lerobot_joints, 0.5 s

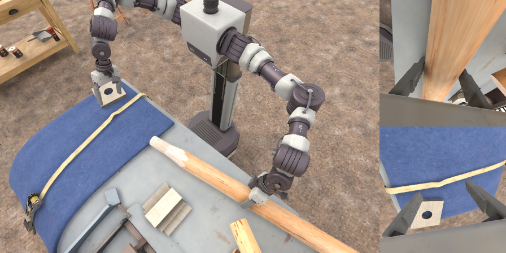R joints 123 17 -114 87 -66 17 -126, 615 -79 174, 30 10 -95, 90 31 31, 104. L joints 121 81 -125 67 -71 18 2, 447 635 28, 32 -13 -94, 92 27 28, 71. Torso joints 797. Camera 694 645 875, -30 -42 -85, -76 65 -6
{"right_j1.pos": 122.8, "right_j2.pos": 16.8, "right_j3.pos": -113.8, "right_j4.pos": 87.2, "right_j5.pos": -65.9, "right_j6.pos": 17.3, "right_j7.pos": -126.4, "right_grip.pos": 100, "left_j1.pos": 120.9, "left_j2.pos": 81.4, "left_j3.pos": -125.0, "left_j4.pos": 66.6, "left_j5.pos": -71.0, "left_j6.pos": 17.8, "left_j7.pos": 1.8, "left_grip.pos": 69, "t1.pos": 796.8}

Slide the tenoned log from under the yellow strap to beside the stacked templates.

{"right_j1.pos": 122.9, "right_j2.pos": 17.4, "right_j3.pos": -113.7, "right_j4.pos": 87.9, "right_j5.pos": -65.9, "right_j6.pos": 17.1, "right_j7.pos": -126.3, "right_grip.pos": 100, "left_j1.pos": 118.9, "left_j2.pos": 77.8, "left_j3.pos": -123.6, "left_j4.pos": 66.4, "left_j5.pos": -69.8, "left_j6.pos": 17.4, "left_j7.pos": 7.3, "left_grip.pos": 53, "t1.pos": 797.2}
